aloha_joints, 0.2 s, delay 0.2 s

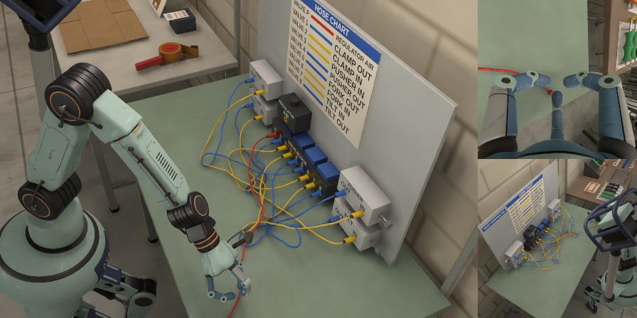R joints 21 12 125 80 -10 -1, 455 -237 90, 47 -41 -78, -27 -91 32, 22, tips 0 -20 133, 16 10 132, -17 9 132. Torso joints 221. Base. Camera 447 -811 1105, 1 72 -70, 100 -2 0
[0.360, 0.204, 2.174, 1.389, -0.180, -0.024, 0.16, 0.000, -0.020, 0.133, 0.016, 0.010, 0.132, -0.017, 0.009, 0.132, 0.221, 0.000, 0.000, 0.000]

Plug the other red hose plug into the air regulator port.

[0.245, 0.256, 2.106, 1.754, -0.495, 0.063, 0.16, 0.000, -0.020, 0.133, 0.017, 0.009, 0.132, -0.017, 0.009, 0.133, 0.221, 0.000, 0.000, 0.000]
